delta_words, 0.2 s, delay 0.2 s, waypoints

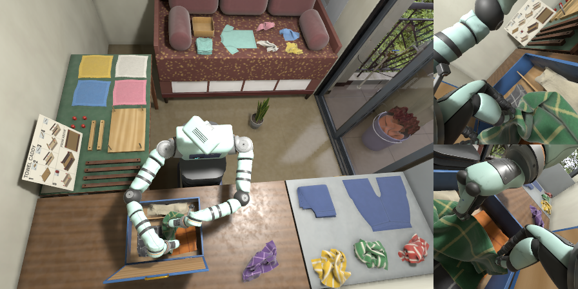R -110 1436 105, -17 99 -1, 97 17 16, 0, tips 12 28 105, 16 40 105, 2 39 106. L -120 1436 211, -18 98 -2, 97 18 16, 0, tips 10 -32 104, 17 -34 102, 4 -42 106. Base. Camera 1580, 8 89 45, 100 -9 0

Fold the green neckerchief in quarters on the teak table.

R right 29 down 30 away 3 tipright 3t503519494i500488495m502494497 L right 29 down 30 away 2 tipleft 1t505485494i499506497m500508496 B500499500
